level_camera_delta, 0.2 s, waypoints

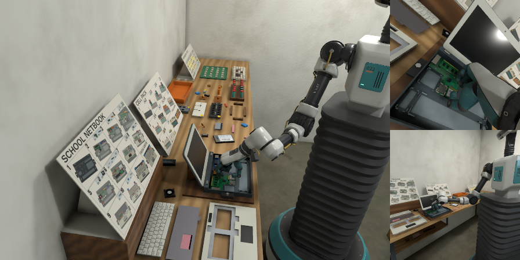R 164 785 979, 0 100 0, -99 0 14, 17, tips 17 24 106, 17 69 107, 7 43 74, -10 41 65, -21 40 59. Base. Camera 810, 2 50 87, 100 -3 0

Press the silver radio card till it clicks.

R500504499500499500500t500500500i500500500m500500500r500500501l500500500
